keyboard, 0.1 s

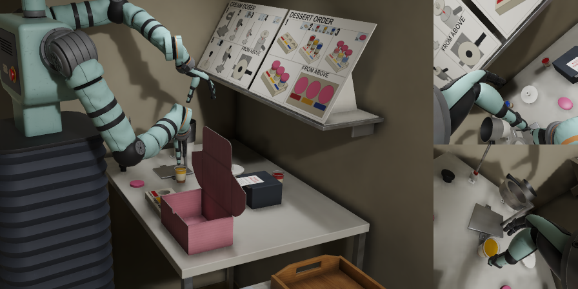R -124 672 1795, 0 100 -1, 6 1 100, 60, tips 13 3 105, 18 75 105, 3 75 105. L -50 459 1801, 0 100 0, -84 0 -55, 81, tips 13 10 103, 18 -89 104, 3 -89 105. Base. Camera 765, 0 33 94, 100 -1 0

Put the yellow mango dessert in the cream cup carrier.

R> f9 x9
